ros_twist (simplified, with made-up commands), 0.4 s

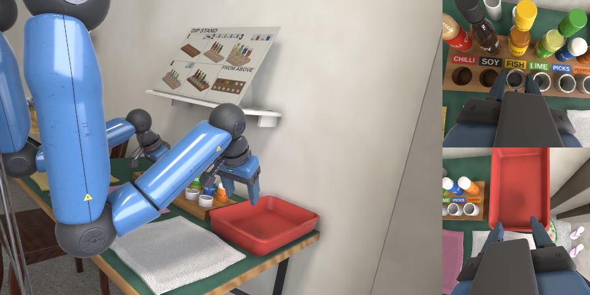R 500 -268 135, 56 10 -82, 17 -98 0, 59. L 557 84 68, 59 -5 -81, -9 -100 -1, 41. Base. Camera -108 -700 384, 74 64 -19, 67 -73 15

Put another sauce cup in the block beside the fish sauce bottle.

right_twist: {linear: {x: 0.000, y: 0.000, z: 0.000}, angular: {x: 0.00, y: 0.00, z: 0.00}}
right_gripper: {position: 0.059}
left_twist: {linear: {x: 0.000, y: 0.002, z: -0.007}, angular: {x: 0.00, y: 0.00, z: 0.00}}
left_gripper: {position: 0.034}
cmd_vel: {linear: {x: 0.000, y: 0.000}, angular: {z: 0.000}}
